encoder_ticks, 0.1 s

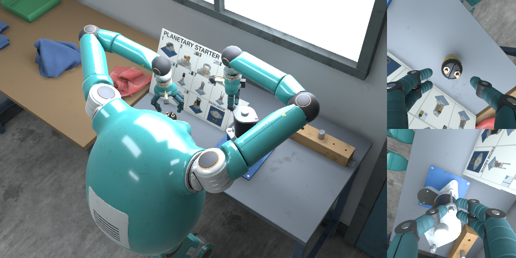R joints 108 49 -72 111 104 -91 59, 388 -50 237, 0 0 -100, 89 45 0, 13, tips 0 -16 145, 12 15 146, -12 15 146. L joints 84 78 -73 141 -92 81 -147, 308 210 121, 1 0 -100, -65 76 0, 62, tips 0 40 146, 12 -39 147, -12 -39 147. Torso joints 467. Base. Camera -500 -706 1465, 45 44 -78, 63 -77 -8
3275,2605,1233,3312,3234,1011,2725,13,0,-16,145,12,15,146,-12,15,146,3008,2935,1216,3648,997,2969,371,62,0,40,146,12,-39,147,-12,-39,147,467,0,0,2048

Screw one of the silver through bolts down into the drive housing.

3248,2601,1258,3315,3221,993,2388,14,0,-16,145,12,15,146,-12,15,146,3002,2932,1212,3644,994,2967,369,63,0,40,146,12,-39,147,-12,-40,147,468,0,0,2048
